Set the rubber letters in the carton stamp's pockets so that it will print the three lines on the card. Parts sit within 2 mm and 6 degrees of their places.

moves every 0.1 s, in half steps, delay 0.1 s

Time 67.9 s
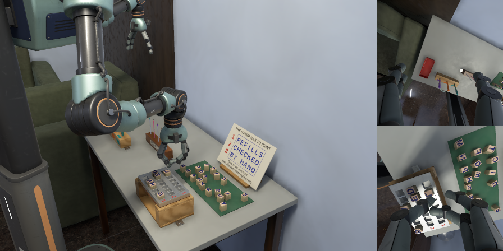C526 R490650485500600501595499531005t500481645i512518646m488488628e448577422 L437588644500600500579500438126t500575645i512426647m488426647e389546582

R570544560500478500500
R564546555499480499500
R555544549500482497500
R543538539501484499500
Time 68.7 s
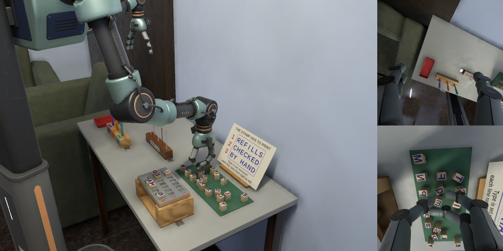C526 R511667503499600500585501552005t500481645i512518646m488488628e460581448 L437588644500600500579500438126t500575645i512426647m488426647e389546582

hold
hold
hold
hold
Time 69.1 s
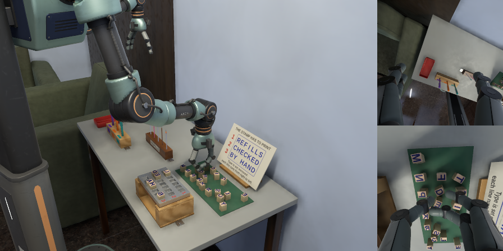C526 R511667503500600500585500552005t500481645i512518646m488488628e459582449 L437588643500600500579500438126t500575645i512426647m488426647e389546582

R500504500
R499512501
R499518501
R499522499
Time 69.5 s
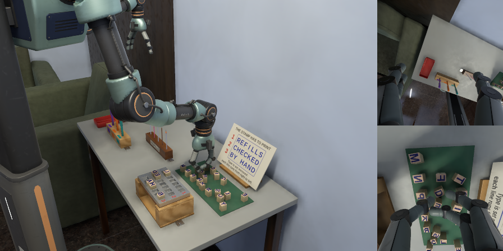C526 R511670504500600500585500552005t500481645i512518646m488488628e460582450 L437588643500600500579500438126t500575645i512426647m488426647e389546582

R499518499
R500510503
hold
R499500499
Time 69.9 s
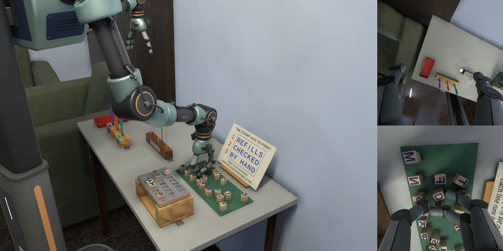C526 R511673504500600500585500552005t500481645i512518646m488488628e460582452 L437588643500600500579500438126t500575645i512426647m488426647e389546582

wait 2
Ri500497501
Ri500494498
Ri500493498
Ri500493497
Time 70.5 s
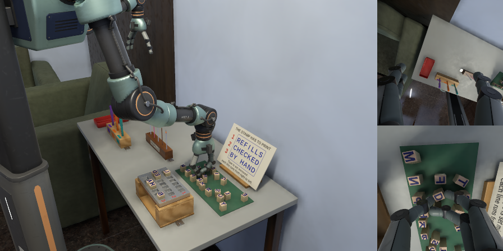C526 R511673504500600500585500552003t500481645i512514645m488488628e460582452 L437588643500600500579500438126t500575645i512426647m488426647e389546582

Ri500493498
Rt500502500i500493497
Rt500504500i500493497
Rt500506500
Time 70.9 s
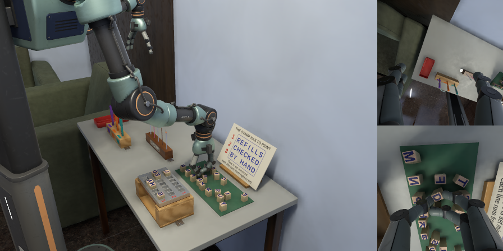C526 R511673504500600500585500552003t500479646i512511644m488488628e460582452 L437588643500600500579500438126t500575645i512426647m488426647e389546582

Rt500507499
Rt500508498
hold
hold
R499486501
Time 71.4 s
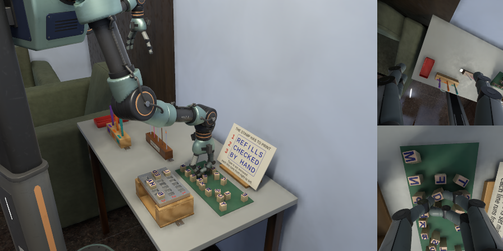C526 R511673504500600500585500552002t500481646i512512645m488488628e460582452 L437588643500600500579500438126t500575645i512426647m488426647e389546582

R497472500
R493452493500494500500
R487436491500484500500
R469438483500464500500
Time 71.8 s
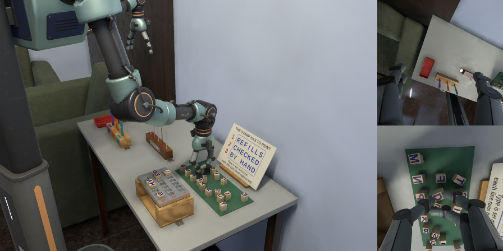C526 R510666504500600500583500555002t500482646i512512645m488488628e458582446 L437588644500600500579500438126t500575645i512426647m488426647e389546582

R455446475500442503500
R448454472499426501500
R443458470499416501500
R440460471499408501500
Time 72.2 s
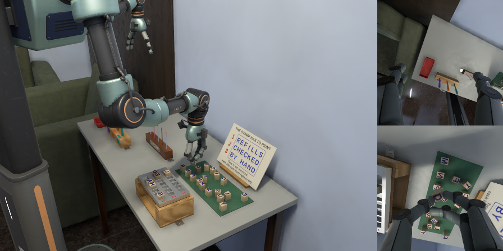C526 R501654498500600500550500587002t500482646i512512645m488488628e451581435 L437588643500600500579500438126t500575645i512426647m488426647e389546582

R443462470497402500500
R442466469497398500500
R437474468497396500500
R433484464497394500500
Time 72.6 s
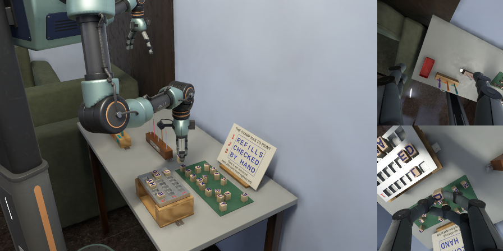C526 R488647492501600498477502597002t500482646i512512645m488488628e441579427 L437588643500600500579500438126t500575645i512426647m488426647e389546582

R433492464497396500500
R433498464499396499500
R432500465500402500500
R434498465500410500500
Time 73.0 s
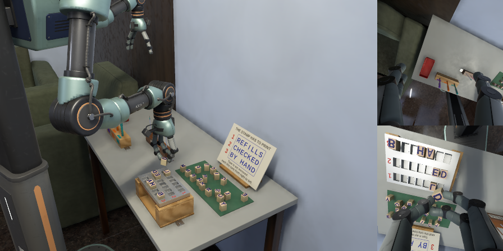C526 R474645484503600498415503553002t500482646i512512645m488488628e425574420 L437588643500600500579500438126t500575645i512426647m488426647e389546582

R436500467499418499500
R446506470500428497500
R456510477501442499500
R477514487500466500500
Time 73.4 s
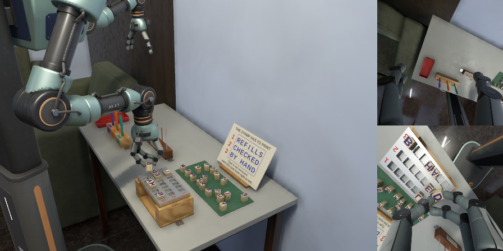C526 R461646477504600500400504497002t500482646i512512645m488488628e410567416 L437588643500600500579500438126t500575645i512426647m488426647e389546582

R491516495
hold
hold
hold
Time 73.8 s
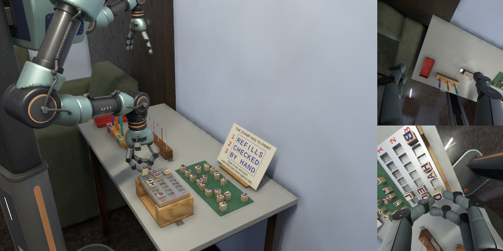C526 R459649476504600500401504487002t500482646i512512645m488488628e409567416 L437588644500600500579500438126t500575645i512426647m488426647e389546582

hold
hold
hold
hold
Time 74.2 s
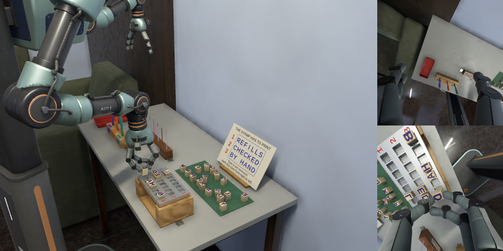C526 R459649476504600500401504488002t500482646i512512645m488488628e409567416 L437588643500600500579500438126t500575645i512426647m488426647e389546582

R499502499505500494500
R499502499508502488500
R497504500507502490500
R497506500504500493500
